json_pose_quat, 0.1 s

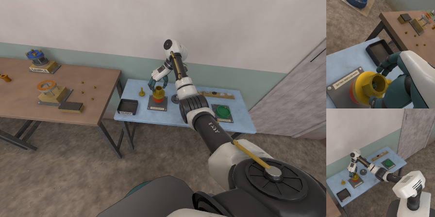R 599 -324 138, 0 0 -100, 13 99 0, 50, tips 14 14 124, 24 79 125, 7 79 125, -10 43 56, -22 41 51. Base. Head -30 45. Camera 137 -44 656, 49 -35 -80, -49 -87 8
{"arm": {"position": [0.599, -0.324, 0.138], "rotation": [0.002, -0.067, -0.998, 0.001], "gripper": 0.050, "thumb": [0.014, 0.014, 0.124], "index": [0.024, 0.079, 0.125], "middle": [0.007, 0.079, 0.125], "ring": [-0.010, 0.043, 0.056], "little": [-0.022, 0.041, 0.051]}, "base": [0.000, 0.000, 0.000], "head": [-0.525, 0.787]}

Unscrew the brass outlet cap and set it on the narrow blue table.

{"arm": {"position": [0.598, -0.325, 0.136], "rotation": [0.003, -0.239, -0.971, 0.000], "gripper": 0.053, "thumb": [0.015, 0.013, 0.124], "index": [0.023, 0.081, 0.125], "middle": [0.007, 0.081, 0.125], "ring": [-0.010, 0.041, 0.060], "little": [-0.022, 0.040, 0.055]}}
